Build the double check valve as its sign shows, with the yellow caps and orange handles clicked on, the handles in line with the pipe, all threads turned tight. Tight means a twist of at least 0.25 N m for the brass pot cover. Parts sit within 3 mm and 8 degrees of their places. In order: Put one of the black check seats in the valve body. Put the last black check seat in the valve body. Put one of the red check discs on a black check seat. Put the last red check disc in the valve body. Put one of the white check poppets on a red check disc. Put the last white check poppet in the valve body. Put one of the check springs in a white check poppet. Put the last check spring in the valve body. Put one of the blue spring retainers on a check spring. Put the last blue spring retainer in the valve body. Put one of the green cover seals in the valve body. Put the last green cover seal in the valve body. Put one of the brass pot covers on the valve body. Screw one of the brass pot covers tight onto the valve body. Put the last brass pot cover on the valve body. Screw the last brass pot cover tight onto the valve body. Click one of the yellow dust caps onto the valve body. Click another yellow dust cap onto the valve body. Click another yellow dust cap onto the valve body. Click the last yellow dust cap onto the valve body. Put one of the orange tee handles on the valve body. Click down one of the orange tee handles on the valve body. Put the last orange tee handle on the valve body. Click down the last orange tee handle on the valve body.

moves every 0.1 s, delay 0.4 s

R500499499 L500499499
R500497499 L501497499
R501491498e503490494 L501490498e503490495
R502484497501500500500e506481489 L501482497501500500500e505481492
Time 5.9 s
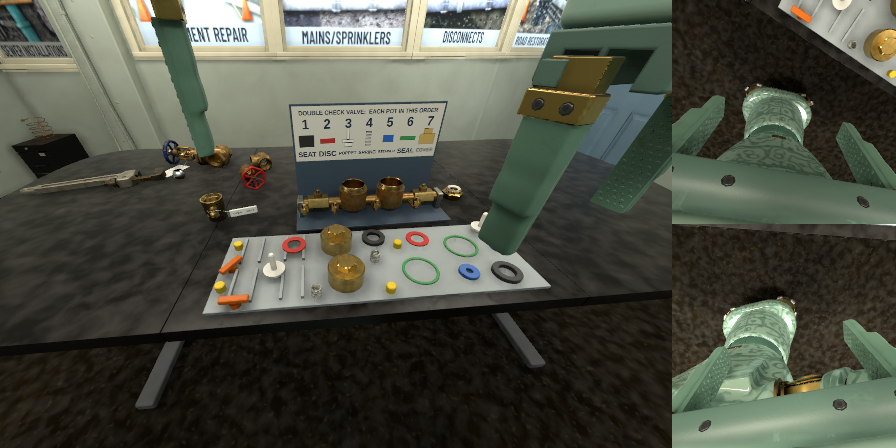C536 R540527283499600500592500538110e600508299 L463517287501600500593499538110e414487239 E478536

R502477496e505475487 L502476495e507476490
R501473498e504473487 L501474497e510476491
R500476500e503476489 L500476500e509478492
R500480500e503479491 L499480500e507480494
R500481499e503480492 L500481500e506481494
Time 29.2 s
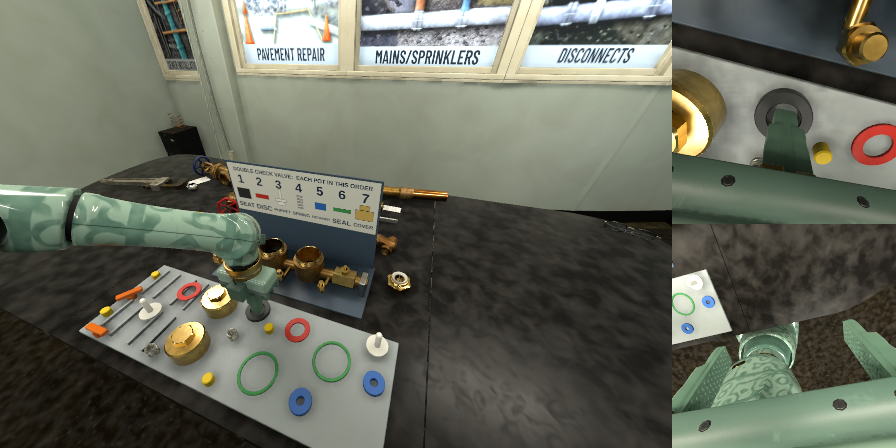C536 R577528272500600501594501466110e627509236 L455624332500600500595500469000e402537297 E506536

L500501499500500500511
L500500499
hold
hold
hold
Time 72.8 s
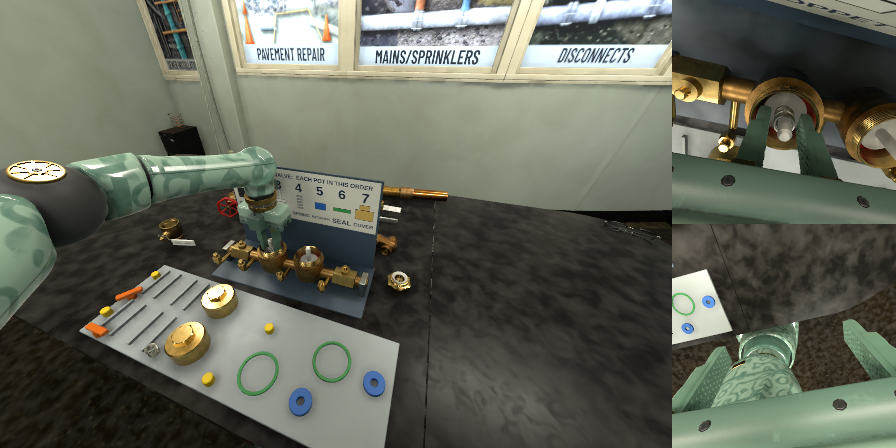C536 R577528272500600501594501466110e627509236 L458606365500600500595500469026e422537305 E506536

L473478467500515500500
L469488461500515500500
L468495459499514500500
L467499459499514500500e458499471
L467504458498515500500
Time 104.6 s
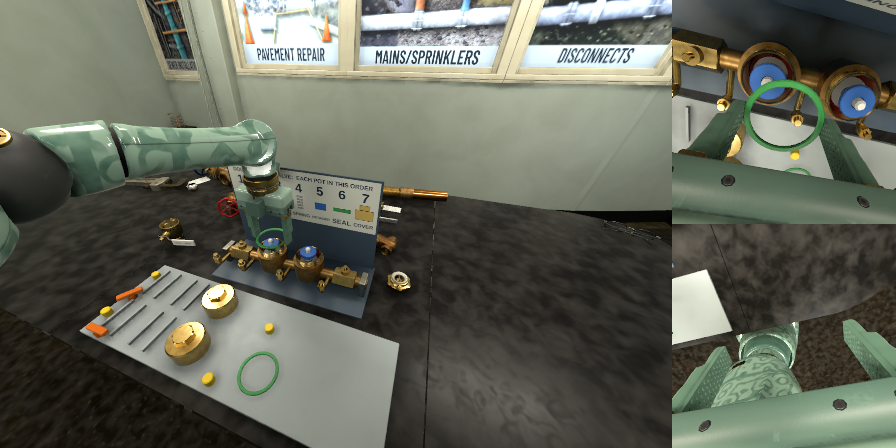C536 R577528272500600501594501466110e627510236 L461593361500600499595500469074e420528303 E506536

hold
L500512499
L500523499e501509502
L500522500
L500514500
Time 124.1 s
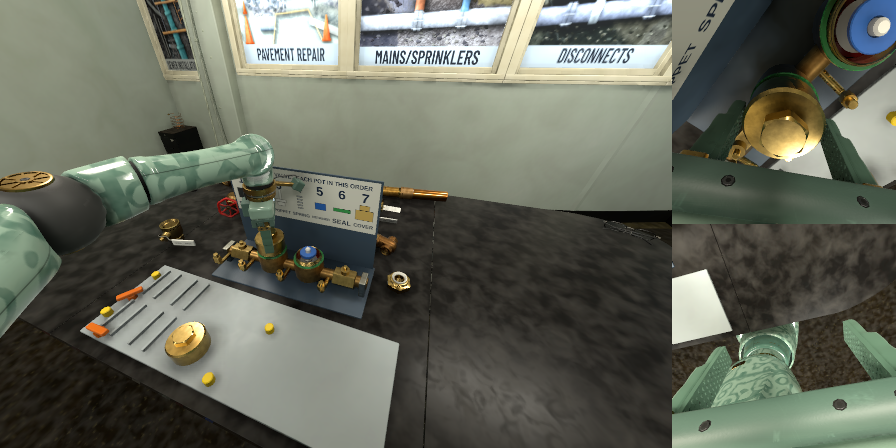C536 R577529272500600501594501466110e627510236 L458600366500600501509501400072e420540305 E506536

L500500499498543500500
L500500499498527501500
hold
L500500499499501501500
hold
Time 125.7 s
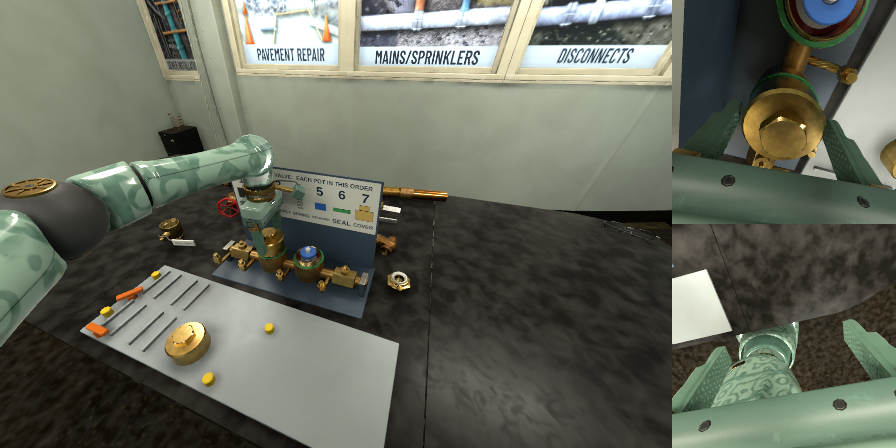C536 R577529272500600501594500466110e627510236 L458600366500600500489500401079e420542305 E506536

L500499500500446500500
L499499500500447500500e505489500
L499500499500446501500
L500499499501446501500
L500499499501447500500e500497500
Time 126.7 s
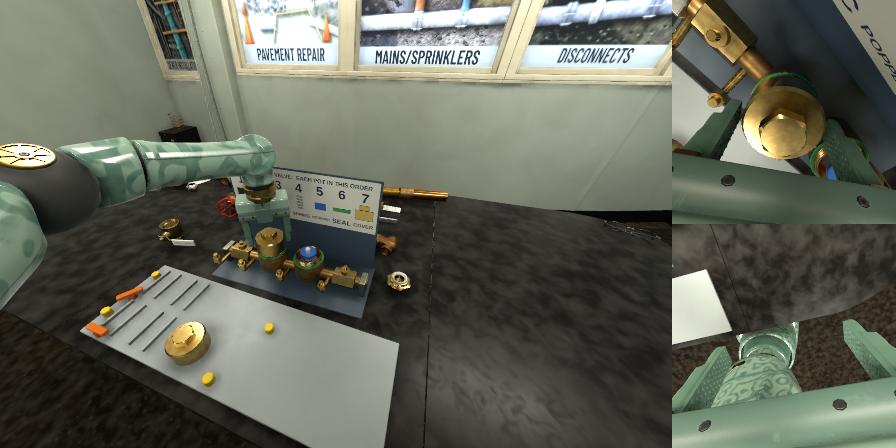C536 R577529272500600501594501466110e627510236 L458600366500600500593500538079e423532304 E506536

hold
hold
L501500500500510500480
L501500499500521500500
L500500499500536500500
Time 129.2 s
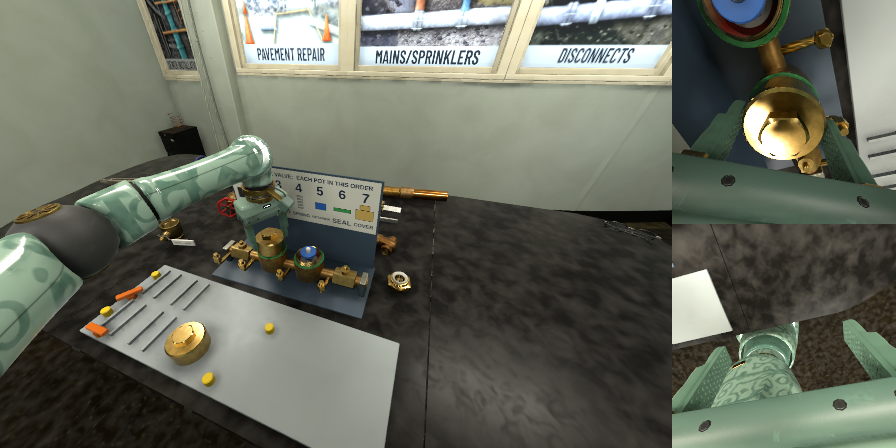C536 R577528272500600501594500466110e627509236 L458600366501600501420502440072e419550305 E506536

L501500499499479501507
L500499499499464501500
L499499499499452501500
L499499499500447501500e502489501
L500499500500447501500
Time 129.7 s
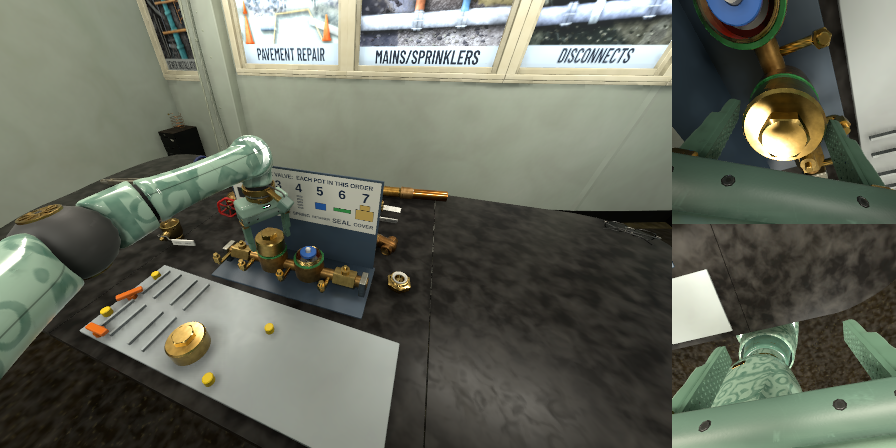C536 R577528272500600501594500466110e627509236 L459600366501600501425501434081e419550304 E506536

L500499500500446500500
L500499499501446500500
L499500499501446500500
L500499499500446500500e501489500
L500499499500446500500
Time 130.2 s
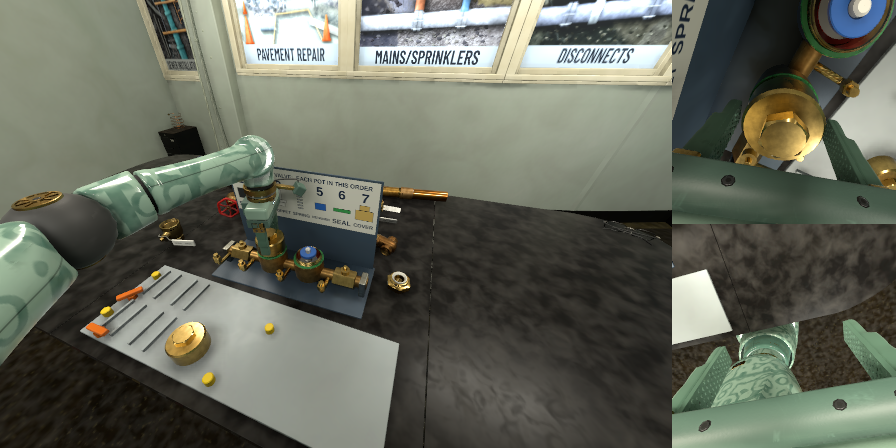C536 R577529272500600501594500466110e627510236 L458601366500600500509500400079e420546305 E506536

L500499500500446500500
L499499500500447500500
L500499500501446501500
L500499499501447501500e503488499
L500499499500447500500
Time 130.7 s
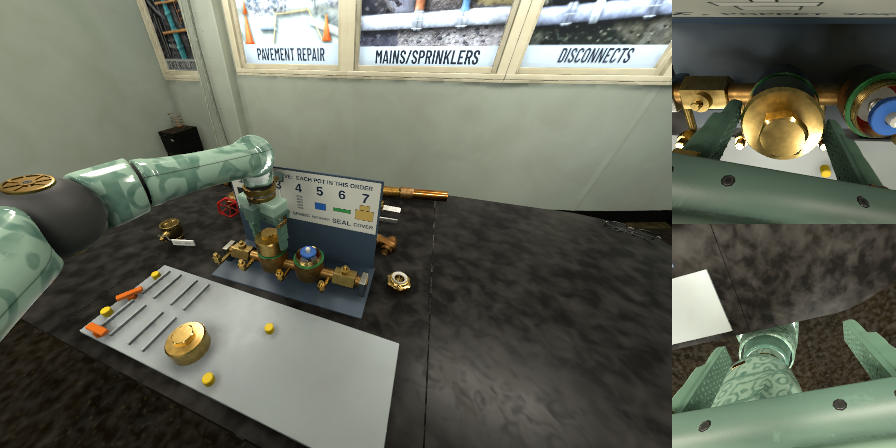C536 R577528272500600501594501466110e627509236 L458600366500600500591500458079e420541305 E506536

L499499499500446500500
L499500500501450500500
L500499500501469500500
hold
L500499499500499500500
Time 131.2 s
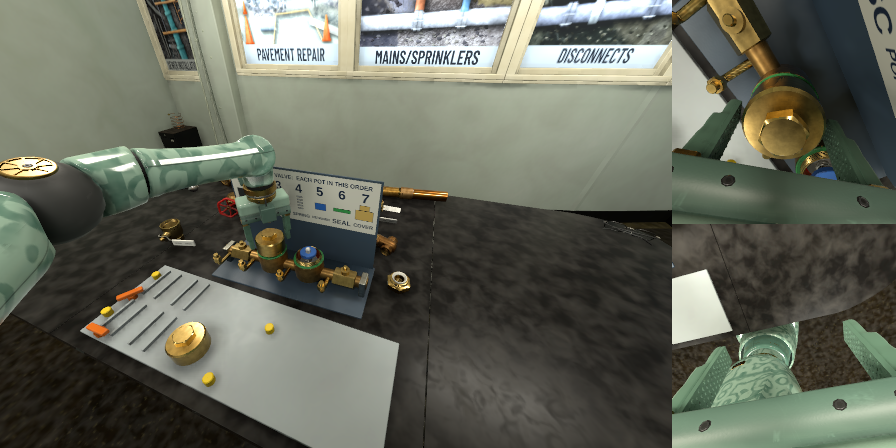C536 R577529272500600501594500466110e627510236 L458601366500600500576501564079e422535305 E506536

hold
hold
L500500500500510500480
L500500500500522500500
L500500499500535500500e497504500
L500500499499547500500
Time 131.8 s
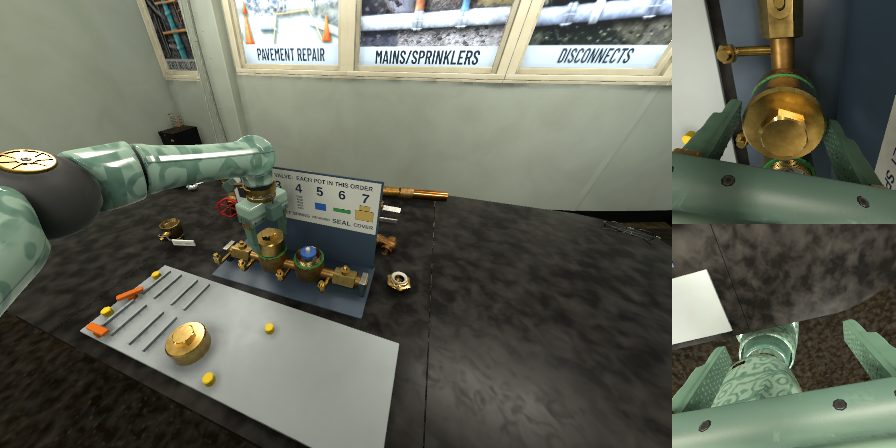C536 R577529272500600501594501466110e627510236 L458601366500600500556500583079e422534305 E506536

L500500499499553500500
L500500499499554500500
L500500499499554500500e499508500
L500500499499554500500
L500500499499553499500
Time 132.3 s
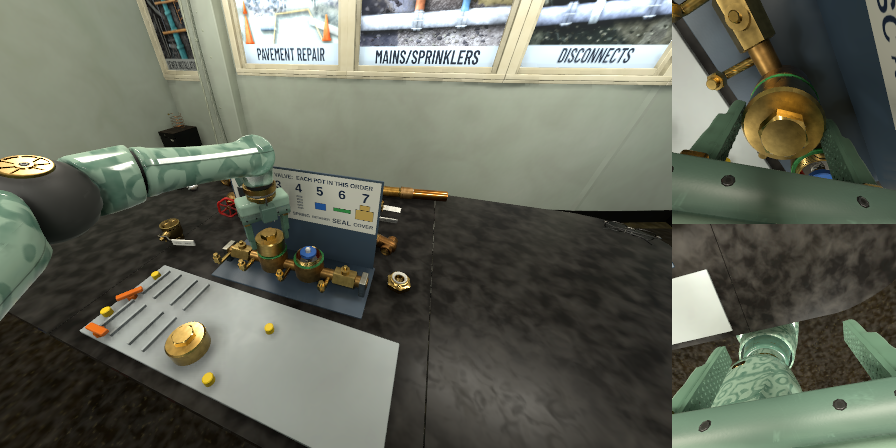C536 R577528272500600501594501466110e627510236 L458600366500600500590500545072e421536305 E506536

L501500499499554499500
L501500499499553499500
L501500499499554499500
L501500499498554499500e502506501
L501500499498553500500
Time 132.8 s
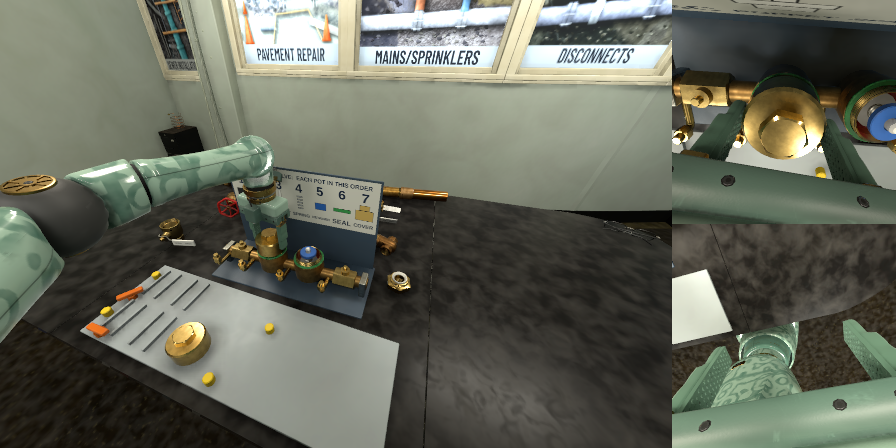C536 R577529272500600501594501466110e627510236 L458601366500600501584501445072e420541305 E506536

L501500499498554500500
L501500499498554500500
L501500499498553500500
L501500499498550500500
L501500499498531500500
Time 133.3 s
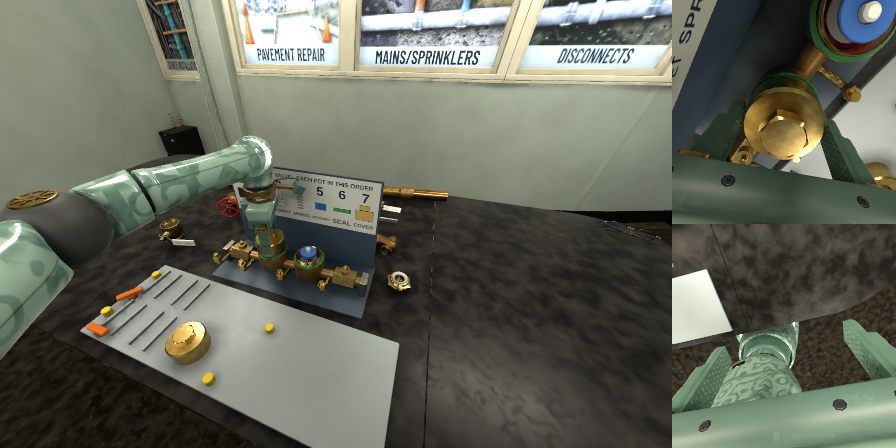C536 R577528272500600501594501466110e627510236 L458601366500600502496502400072e419546305 E506536

hold
hold
L501500499499500501500
L501500499499498501510
L501500499499490501507
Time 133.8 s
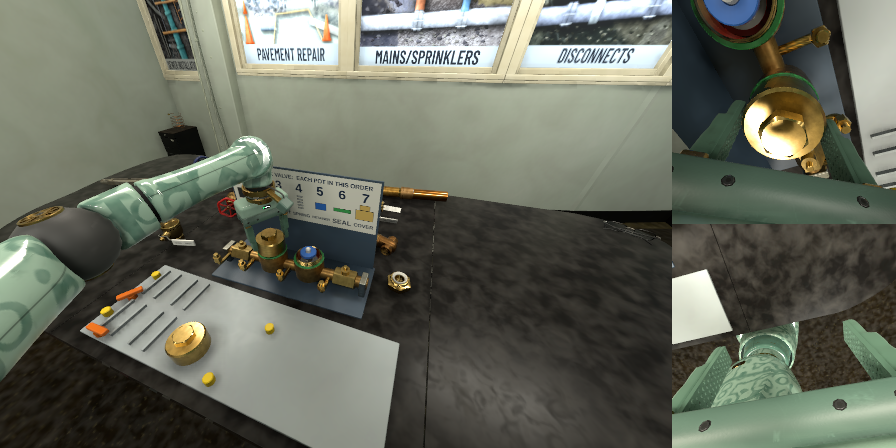C536 R577528272500600501594500466110e627510236 L458601366501600501420502440072e419551305 E506536

L501500499499480501500
L500499499499465501500e502491501
L499499499500452501500
L499499500500447500500
L500499500500446500500
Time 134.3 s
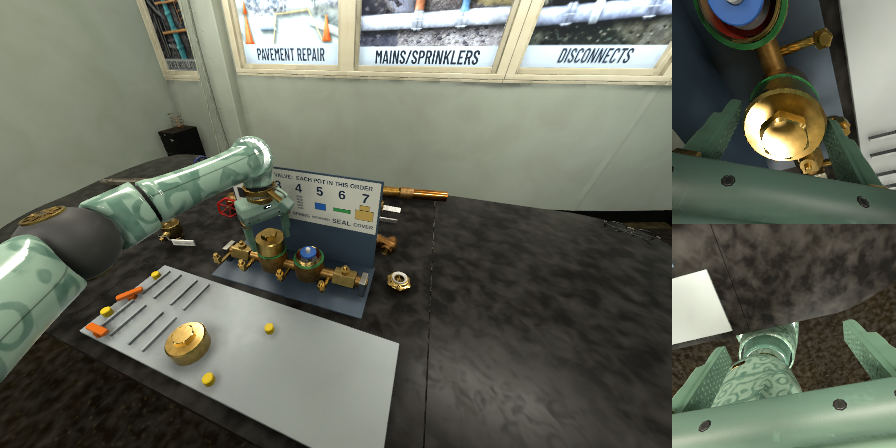C536 R577528272500600501594501466110e627510236 L458601366501600501426501433079e420551305 E506536

L500499499500446501500
L500499499501447501500
L500499499501446500500e500489500
L499499500500446500500
L499499500500447500500
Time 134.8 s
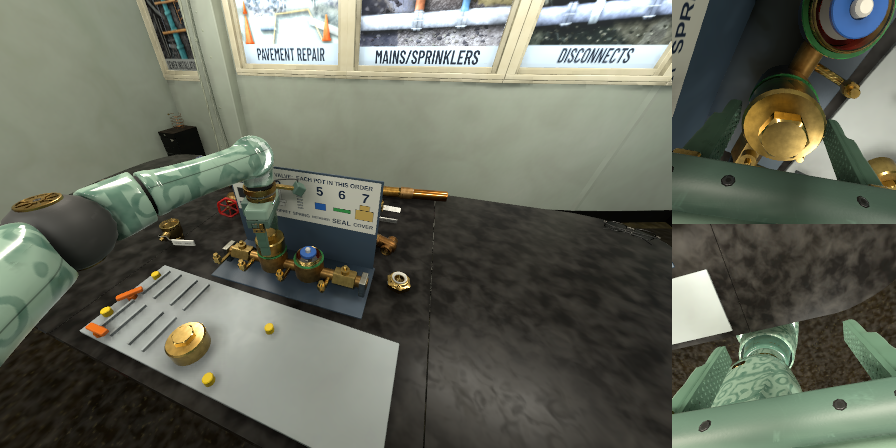C536 R577528272500600501594500466110e627510236 L458601366500600500509500400079e420546305 E506536

L500500499501447500500
L500500499501446500500
L500499499500446500500e503488500
L500499499500447500500
L500498500501447501500
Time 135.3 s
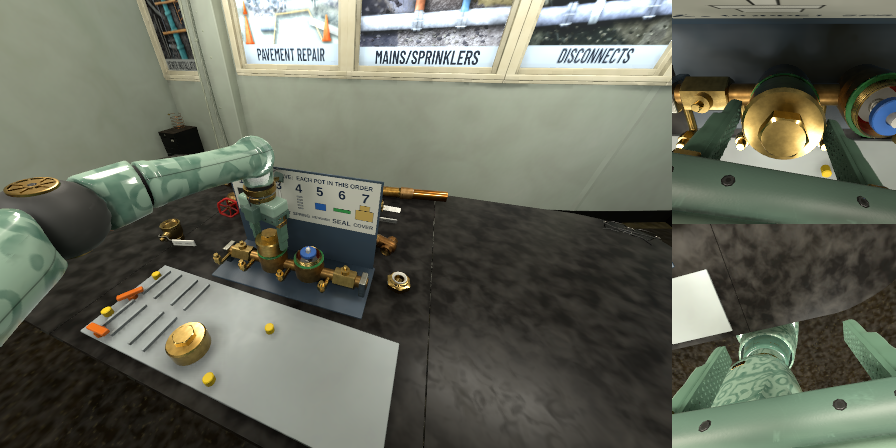C536 R577529272500600501594500466110e627510236 L458601366500600500594500467079e420541305 E506536

L499499500501446501500
L499500499500450500500
L500499500500470499500
hold
L500499499500499500500
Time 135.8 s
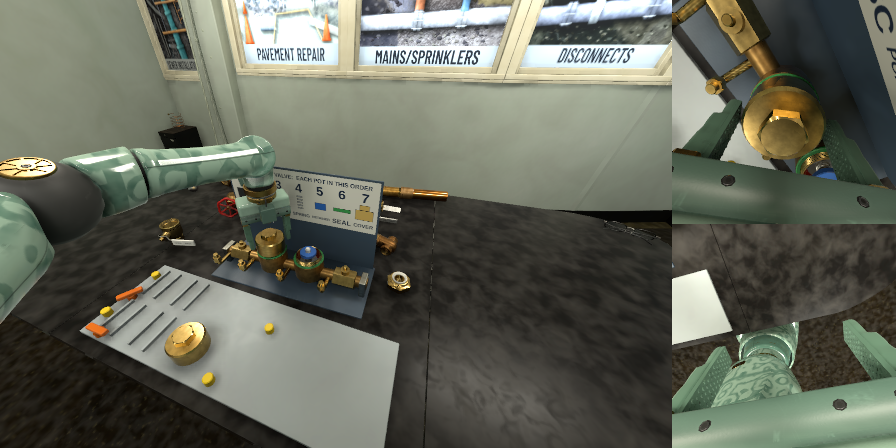C536 R577528272500600501594501466110e627510236 L459601366499600500582500557079e422536305 E506536

hold
hold
L500500500500510500480
L500500500500521500500
L500500499500536500500e498503500
L500500499500548500500
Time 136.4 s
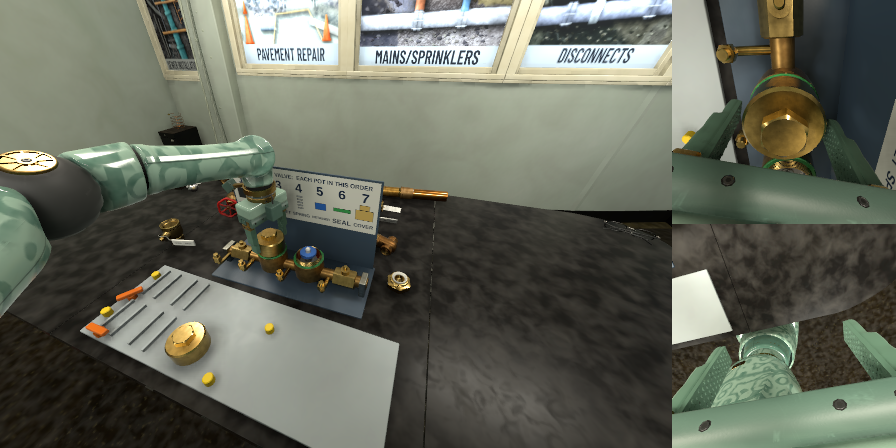C536 R577528272500600501594501466110e627510236 L459601366500600500556500583079e422534305 E506536

L500500499500553500500
L500500500499553500500
L500500500499554500500
L500500500499553499500
L500500499499553499500e499507500
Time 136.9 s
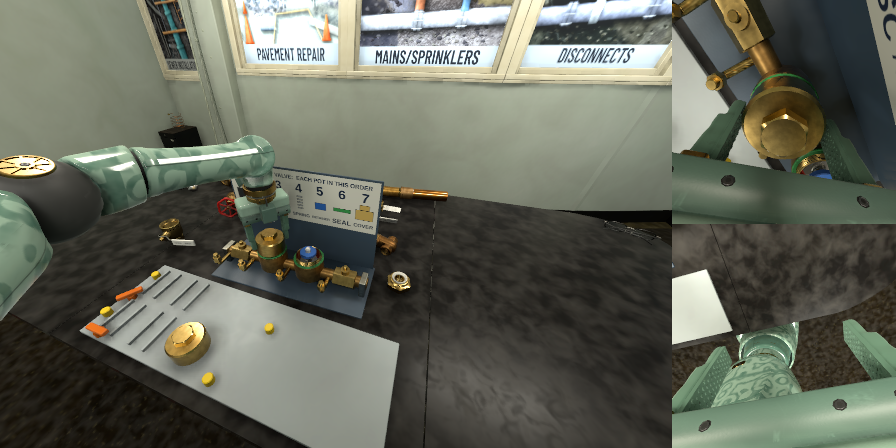C536 R577528272500600501594501466110e627510236 L458601366500600500594500535072e421537305 E506536

L501500499499554499500
L501500499499554499500
L501500499499554499500
L501500499498553499500
L501500499498553499500
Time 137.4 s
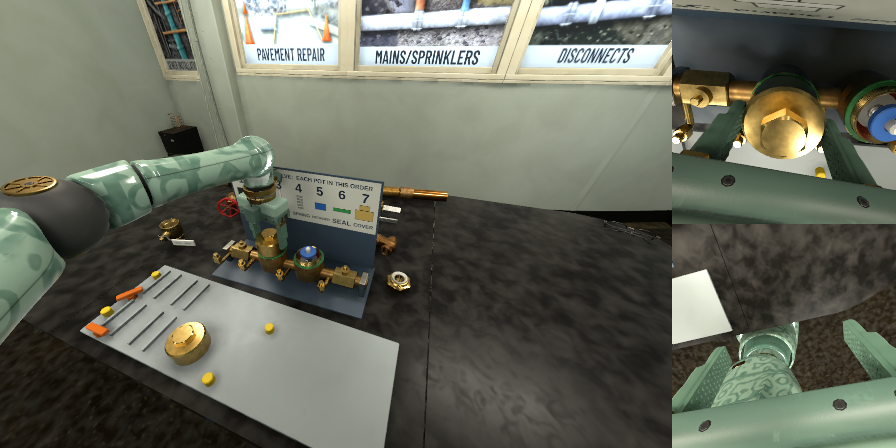C536 R577529272500600501594501466110e627510236 L458601366499600501584501445072e420541305 E506536

L501500499498554500500e503506501
L501500499498553500500
L501500499497554500500
L501500499498550500500
L501500499498531501500
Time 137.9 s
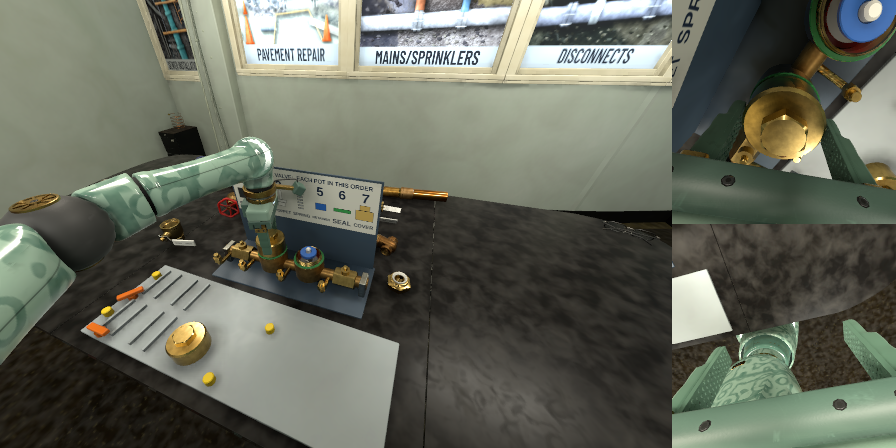C536 R577529272500600501594500466110e627510236 L458601366500600502495502400072e419547305 E506536

L501500499499510501500
hold
hold
L501500499499490501510
L501500499499478501508
